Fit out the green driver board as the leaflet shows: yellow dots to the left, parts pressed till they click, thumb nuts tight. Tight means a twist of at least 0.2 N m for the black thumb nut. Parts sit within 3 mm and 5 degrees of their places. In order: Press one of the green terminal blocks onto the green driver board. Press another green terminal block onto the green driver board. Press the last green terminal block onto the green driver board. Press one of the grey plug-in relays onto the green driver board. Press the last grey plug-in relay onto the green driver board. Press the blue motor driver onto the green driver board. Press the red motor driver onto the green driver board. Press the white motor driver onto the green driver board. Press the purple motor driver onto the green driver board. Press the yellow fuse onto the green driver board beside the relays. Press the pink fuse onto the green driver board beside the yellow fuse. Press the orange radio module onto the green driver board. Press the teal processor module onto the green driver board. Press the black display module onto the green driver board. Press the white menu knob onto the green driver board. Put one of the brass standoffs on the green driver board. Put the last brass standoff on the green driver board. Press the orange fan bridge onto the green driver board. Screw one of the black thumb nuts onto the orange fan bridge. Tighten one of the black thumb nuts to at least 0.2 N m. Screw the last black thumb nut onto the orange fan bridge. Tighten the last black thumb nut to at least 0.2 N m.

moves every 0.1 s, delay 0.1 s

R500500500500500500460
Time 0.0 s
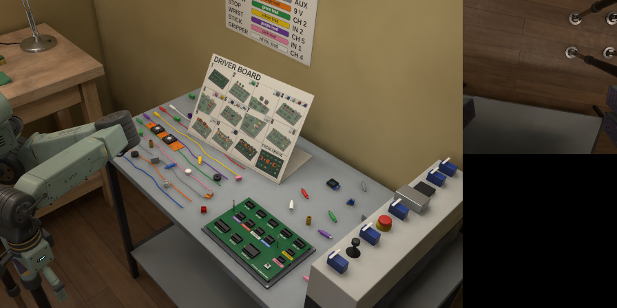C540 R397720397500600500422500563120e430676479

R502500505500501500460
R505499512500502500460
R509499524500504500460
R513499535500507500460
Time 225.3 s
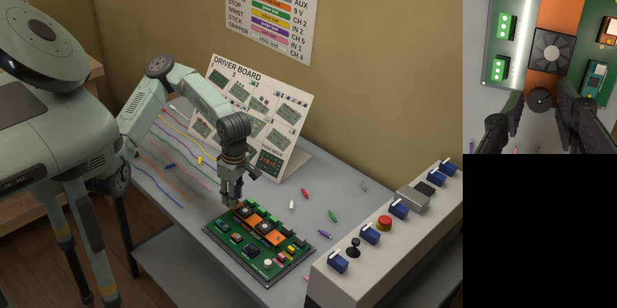C540 R504732476500600500440500420033e453674551

hold
hold
hold
hold
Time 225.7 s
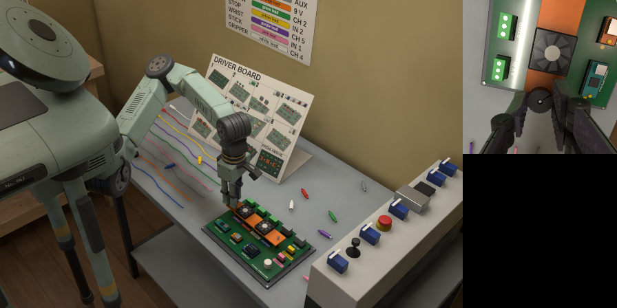C540 R504732477500600500440500420024e453674551

hold
hold
R499500500500502500500
R500500499500511500490
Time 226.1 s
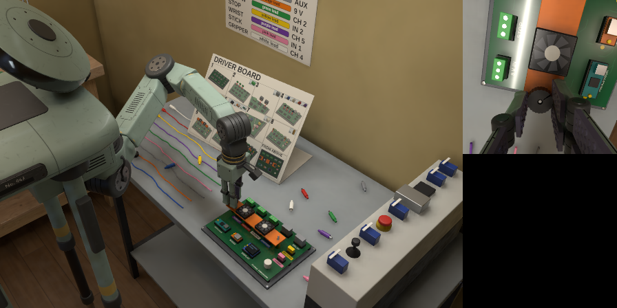C540 R504732477500600500440500420024e453674551

R500500499500522500500
R500500499500536500500
R500500499500547500500
R500500499500552500500e512527504
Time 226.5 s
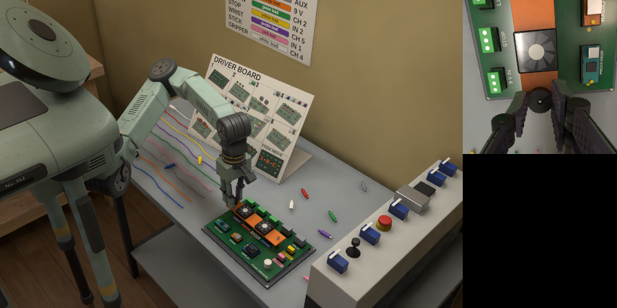C540 R504732477500600500414500449024e454678552

R500500499500552500500
R500500500500552500500e504510501
R500500500500554500500e501505501
R500500500500554500500e498498501
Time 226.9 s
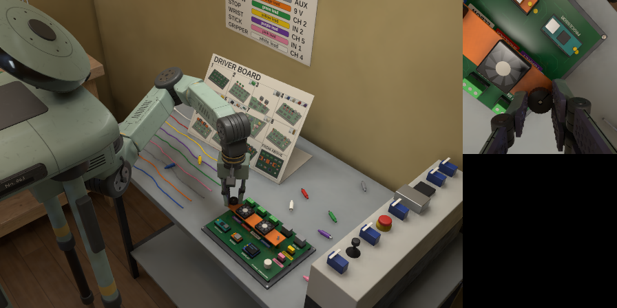C540 R504732476500600500402500521024e458686553

R500500499499553501500e501502500
R500500499500553500500e499497500
R500500500500554500500e501502500
R500500500500553500500e501502500
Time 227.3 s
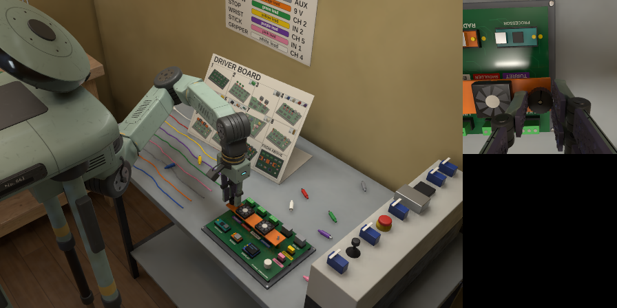C540 R504732477500600500445500583024e458686553

R499500499500553500500e502502499
R500500500501552500500e501497499
R500500499500553500500e501499499
R499500499500553500500
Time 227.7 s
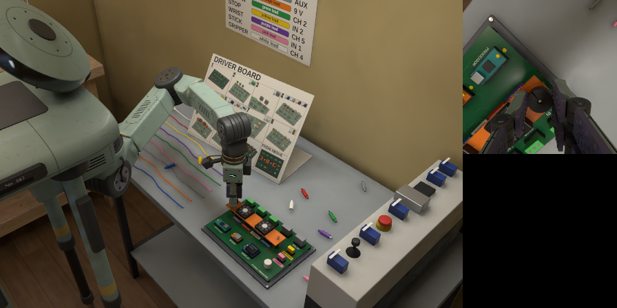C540 R504732477500600500517500598024e458686553

R500500499500553500500
R500500499500544501500
R500500500500530500500
R500500499500518500500
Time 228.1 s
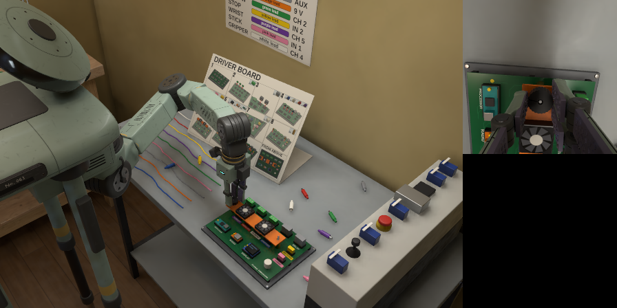C540 R504732477499600500574500568024e460692553

hold
hold
R500500499499501500510
R500500499499501500509
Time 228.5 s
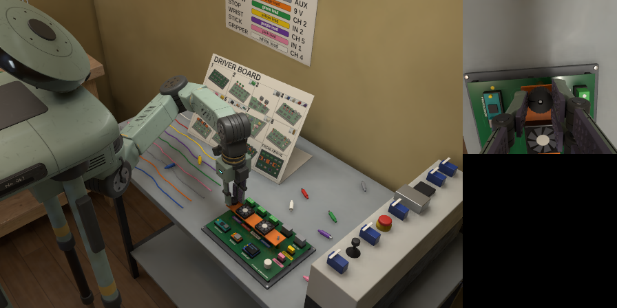C540 R504732477500600501580500559024e461693553

hold
hold
hold
hold
R500490501500500500515
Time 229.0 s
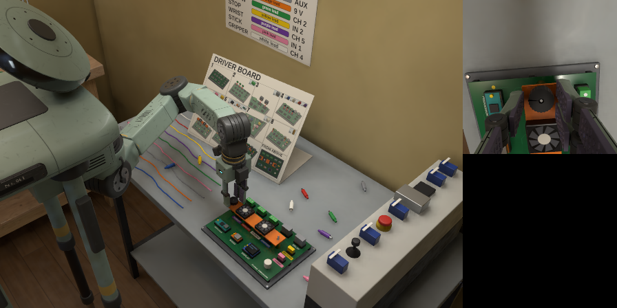C540 R504732476500600500581500559033e461694553

R498480502500498500500
R487475509500488500500
R476477518500477500500
R467487525500466500500e451483515
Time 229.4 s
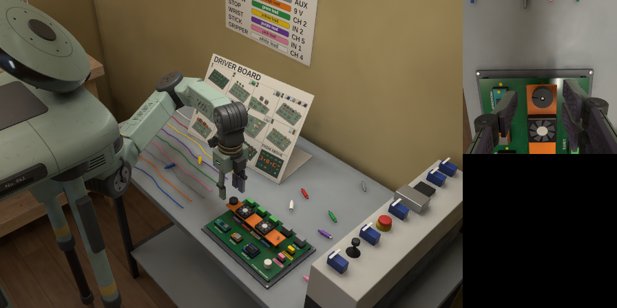C540 R500724479500600500573500568048e459690553

R464499527500459500500
R465504526500456501500
R467505525500455501500
R470505524500455501500e442489503
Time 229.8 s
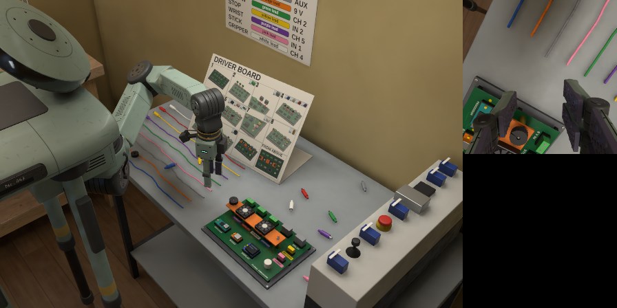C540 R486723491500600500521500598048e436685560

R471504522500456501500e442488498
R472504521500456501500e444489494
R472504521500456501500e444491490
R473503520500456500500e445491486
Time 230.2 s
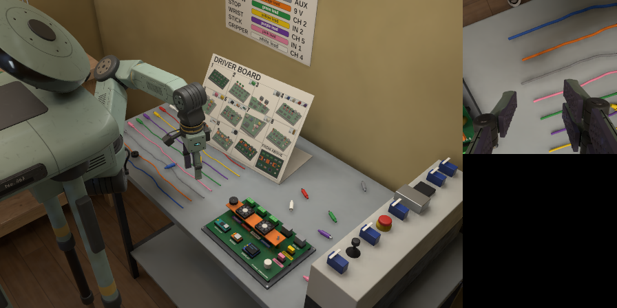C540 R474725501500600500456500590048e411680561

R473503520500455500500e446492482
R474503520500455500500e448491478
R474504520500456501500e450491475
R474504519500456501500e453492472
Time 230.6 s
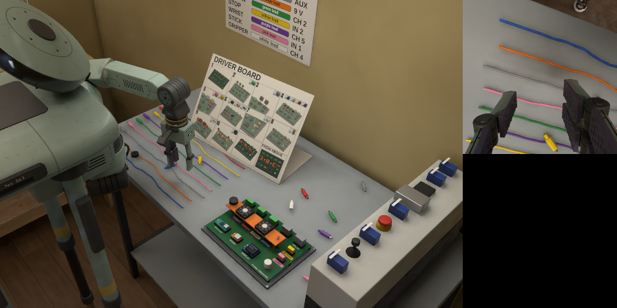C540 R463727510501600500410501543048e387677555

R474504519500456500500e455493468
R474503520500456500500e458492465
R473503521500456501500e461492463
R472504521500455501500e465499466
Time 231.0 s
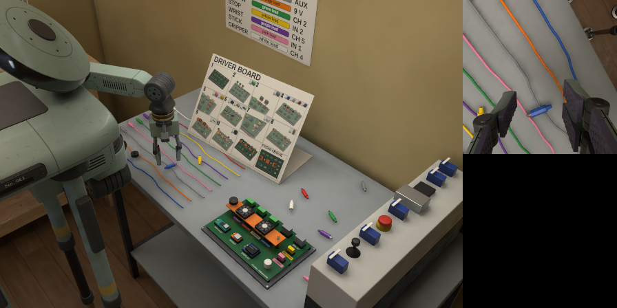C540 R452728519500600499402500478048e366674542

R472504521501455500500e469510472
R471503522501455500500
R471504522500456500500
R469504524500456501500
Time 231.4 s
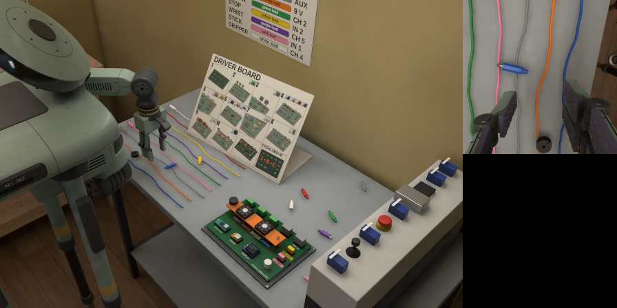C540 R439730530501600500443500418048e348675525

R467504525500456501500e479502466
R465505526501458501500e480511472
R466507526501461500500e484510474
R473510520501471500500e488513483
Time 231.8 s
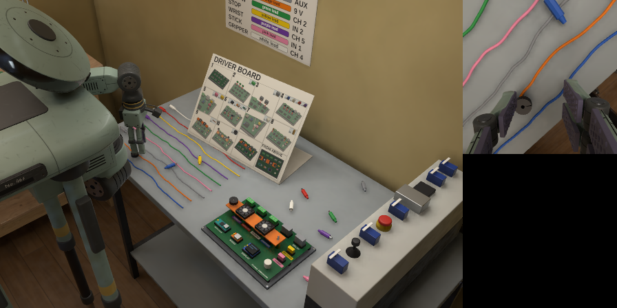C540 R425733542501600500503500400048e339678512

R482514513500483501500e491520496
R491514508500492501500e495517502
R497511504
R500505500
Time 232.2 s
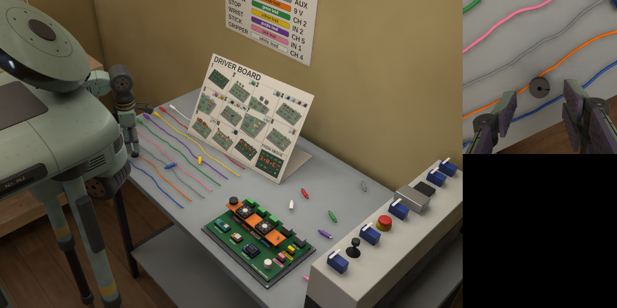C540 R420738547501600499520499402048e337684511

hold
R500500500
hold
R500501500500500500489
R500507500500501500500
R501512500
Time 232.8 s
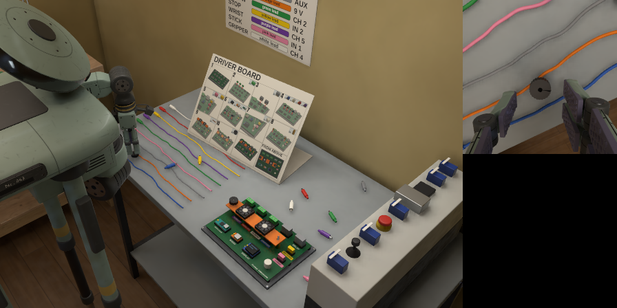C540 R420739546500600500520500402048e337685511

R501515500
R500514500
R500509500
hold
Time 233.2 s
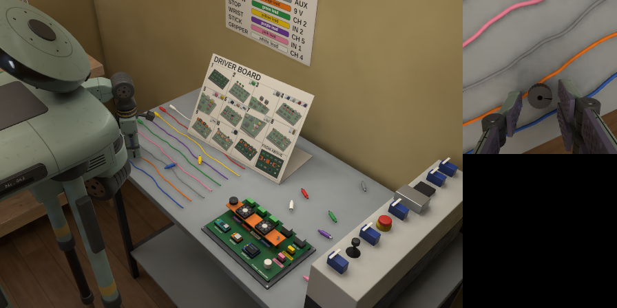C540 R420744546500600500519500402037e336687512

hold
R500499500501500500477
hold
R500500500500500500500
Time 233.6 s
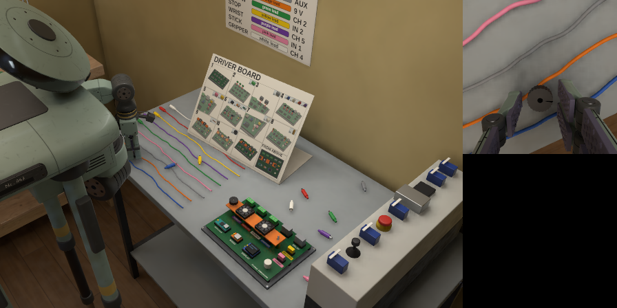C540 R420745546500600500519500402036e336688512

hold
hold
hold
hold
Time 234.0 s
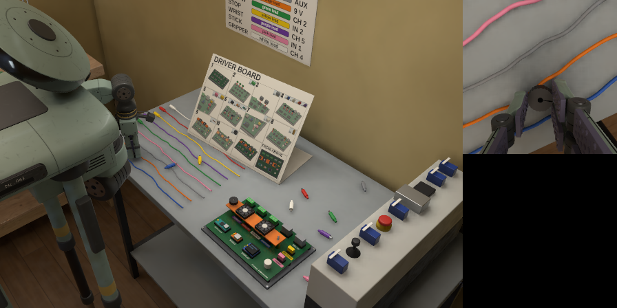C540 R420745546500600500519500402024e336688512

hold
hold
hold
R500491500
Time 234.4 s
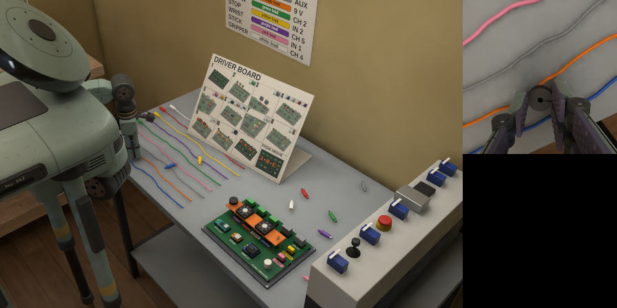C540 R420745546500600500519500402024e336688512

R501480500
R505468496
R512460490500498500500
R525464480500494500500
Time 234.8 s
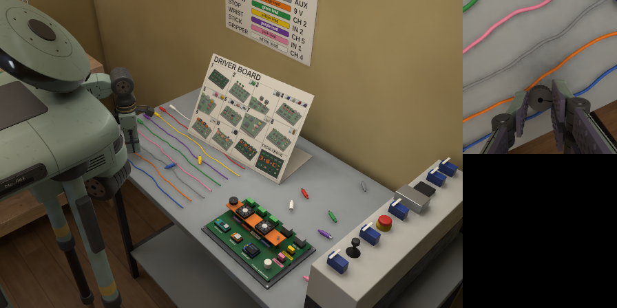C540 R421735545500600501519501402024e338681512

R538475469499491500500e520473521
R545487463499488500500e526483536
R547495461499486500500e532489545
R549499460499485499500e541494554
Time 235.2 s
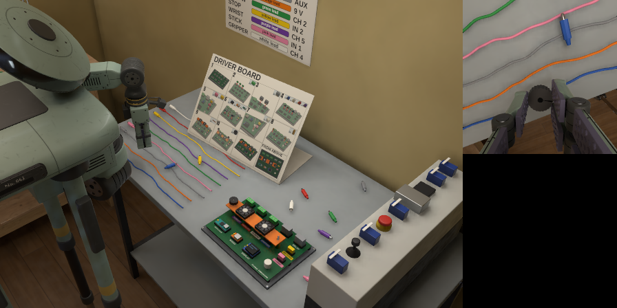C540 R434725534499600501531501405024e346673519

R550499459499484499500e552497560
R549499459499483499500e563499559
R549499460499482499500e573499554
R549498460499482499500e581498546
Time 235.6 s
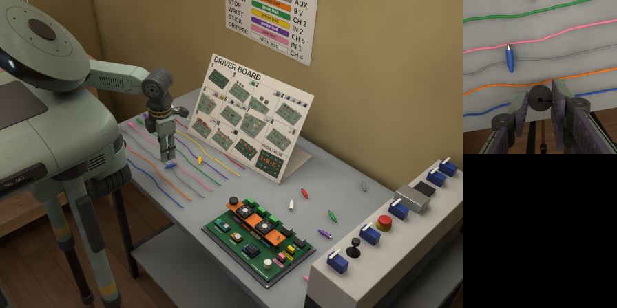C540 R454724515499600501552501415024e369670542

R549498459499482499500e588499537
R549499460499481499500e591504527
R549499460499481499500e593508517
R548499460500481499500e593512508
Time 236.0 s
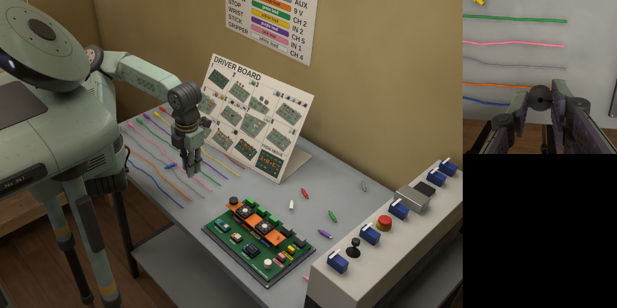C540 R474723497499600500573501432024e407669556

R548499460500482499500e588510496
R550499459500482499500e582506486
R549498459500482499500e574505479
R548498459499483499500e565503473
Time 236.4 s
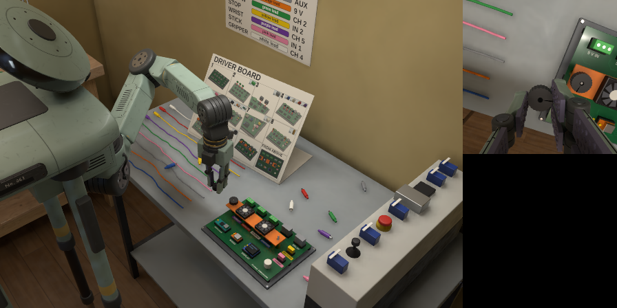C540 R494723479499600501589501454024e444672553

R549499459499483499500e557495467
R549499461500484499500e551495464
R548498461500486498500e550504463
R548500462500487498500e546506461
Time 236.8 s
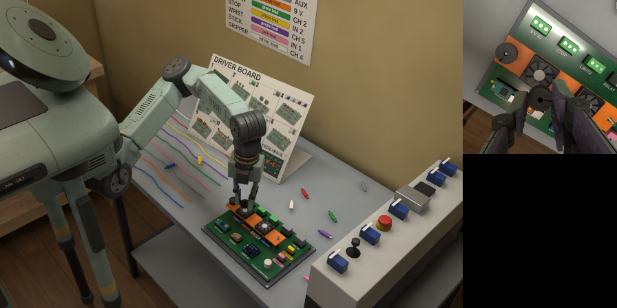C540 R516722459499600500598501479024e475672534

R542503466500489499500
R531507475500493499500
R520510484500496498500
R511511492
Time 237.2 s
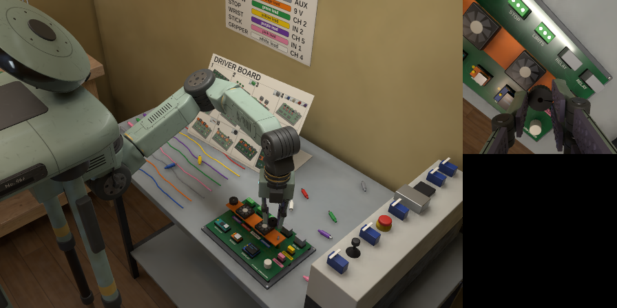C540 R530723446499600501600501492024e485673523

R505510497
R502506499
hold
hold
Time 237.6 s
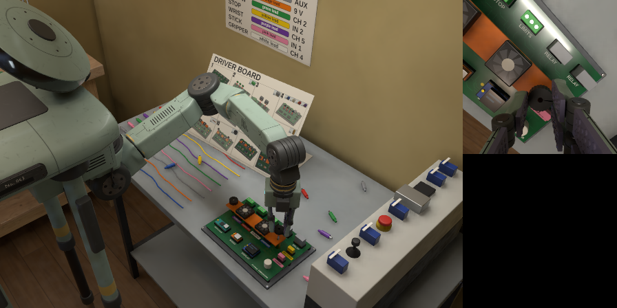C540 R533727444500600500600500494024e487674521

R500502499500485501500
R499503498499472501500
R499502498499479500500
R500502499
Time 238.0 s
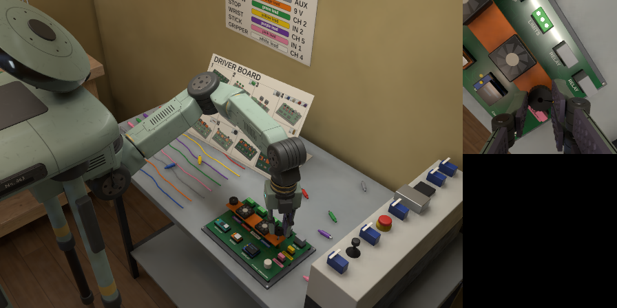C540 R533727443500600500599500514024e486672520

R501504498
R501506497
R500506498
R500506500
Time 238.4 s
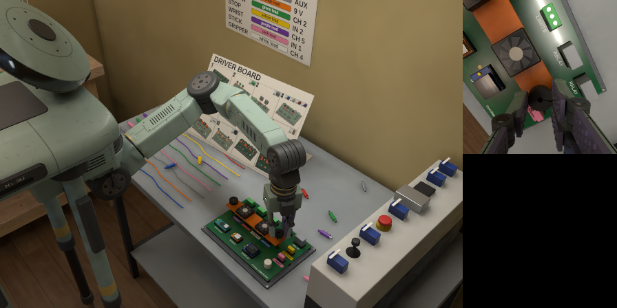C540 R533729442500600500598500520024e486672520

R500506500500500500500
R500506500
hold
hold
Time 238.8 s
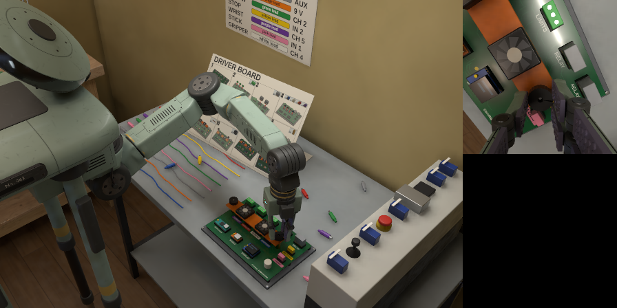C540 R533731443500600499598501520024e487673520

R500501500500512500500
R500501500501525500500e504510502
R500502500501540499500
R500502500500550499500
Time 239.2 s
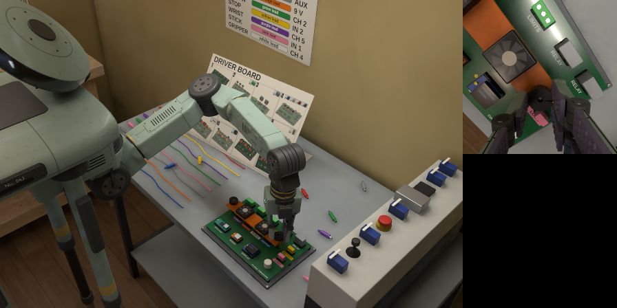C540 R533731443500600500600500503024e487675520

R500501500500555500500
R500501500500556500500
R500501500499557500500e505519503
R500502500499556500500
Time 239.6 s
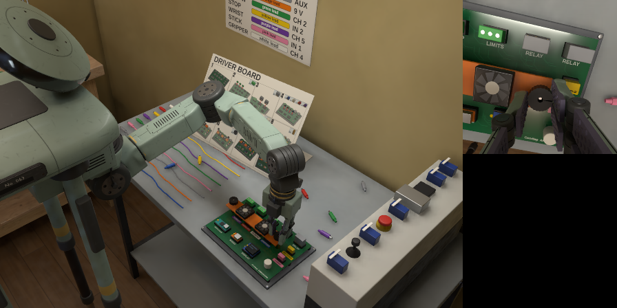C540 R533731443500600501573500432024e490681521

R500501500500557500500
R500501500500557500500
R500501500499557500500e499500501
R501501500499556500500
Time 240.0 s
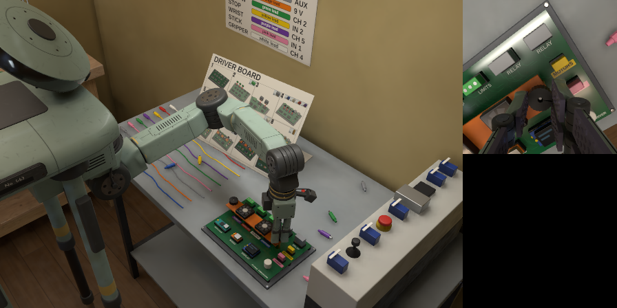C540 R533731443500600500499500400024e491687521

R501502500500556500500
R501501500500555500500e500500500
R501501500500556500500e499497500
R501502499500556500500
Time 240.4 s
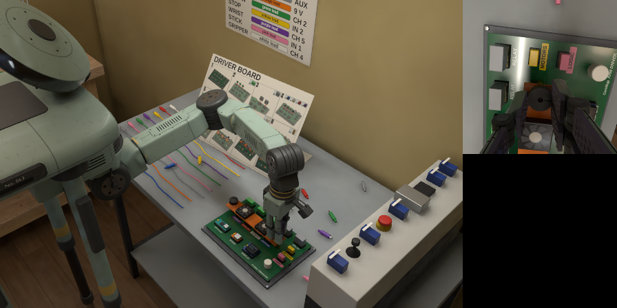C540 R533731443500600500425500433024e491687521

R501501499500557500500e500498499
R501501499500556500500
R500501499500556500500
R500501499500555500500e501500499
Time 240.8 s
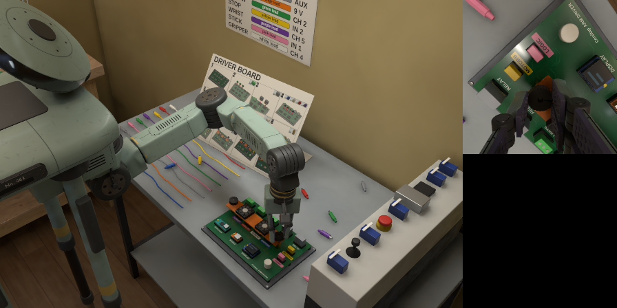C540 R533731443500600500401500511024e491687521

R500501499500557500500e499494499
R500501499500557500500
R500501499500556500500e501499498
R500501499500556500500e500496498
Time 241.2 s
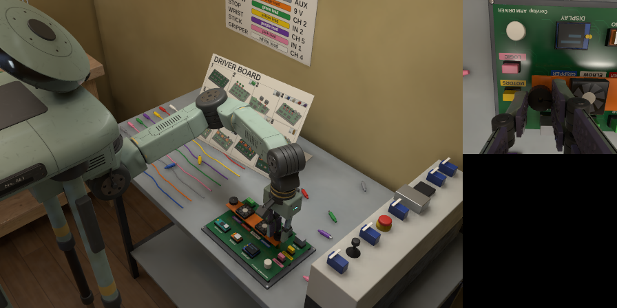C540 R534731443500600500440500580024e491687521

R500501499500555500500
R500501499500556500500e502505499
R500501499500557500500e500497499
R499501499500555500500
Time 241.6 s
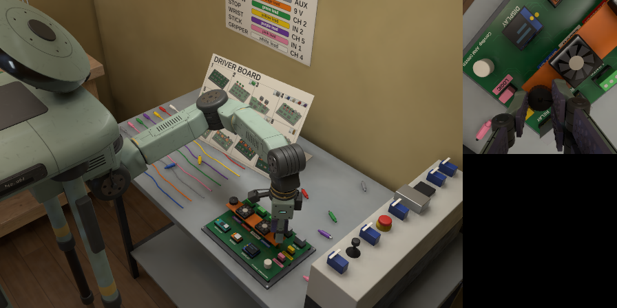C540 R533731443500600500519500598024e491687521

R499501499500545500500
R500501499500532500500
R500501499500518500500
R500501500500506500500
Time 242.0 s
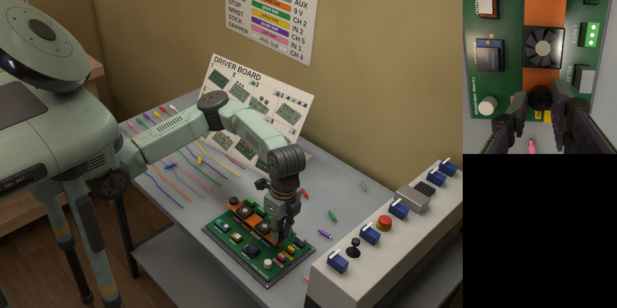C540 R533731443500600500575500566024e492688521

hold
hold
R500501499500500500510
R500501499500500500509
